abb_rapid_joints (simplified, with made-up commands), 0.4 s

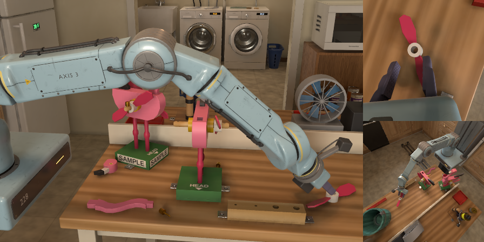R joints -1 73 5 58 58 18 92, 848 107 49, 62 34 -71, 47 -88 -1, 43. Torso joints 579. Base. Camera 598 -675 518, -11 92 -37, 99 12 -1
MoveAbsJ [-1.4,73.5,5.0,57.8,58.0,18.4,92.3], v10, fine, tool0;
g_MoveTo 43.0;
Set_torso [578.5];
Set_base [0.0,0.0,0.0];

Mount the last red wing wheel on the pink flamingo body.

MoveAbsJ [-2.4,75.0,3.4,55.3,57.4,19.6,93.8], v30, fine, tool0;
Set_base [0.0,-0.2,0.0];
